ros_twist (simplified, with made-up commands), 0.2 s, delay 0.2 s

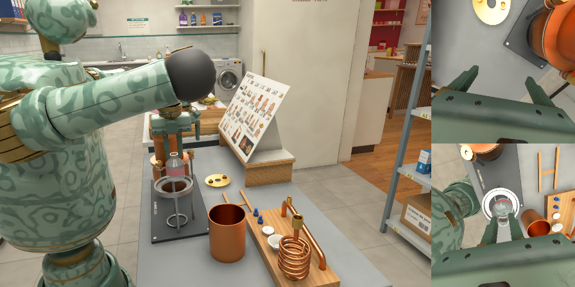R 341 6 254, 0 1 -100, 100 0 0, 24. L 412 366 160, 0 0 -100, -95 -31 0, 102. Base. Camera 311 -769 582, 19 91 -36, 98 -21 -3

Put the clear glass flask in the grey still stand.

right_twist: {linear: {x: -0.044, y: -0.021, z: -0.068}, angular: {x: -0.05, y: 0.01, z: 0.00}}
right_gripper: {position: 0.000}
left_twist: {linear: {x: 0.000, y: 0.000, z: 0.000}, angular: {x: 0.00, y: 0.00, z: 0.00}}
left_gripper: {position: 0.102}
cmd_vel: {linear: {x: 0.000, y: 0.000}, angular: {z: 0.00}}
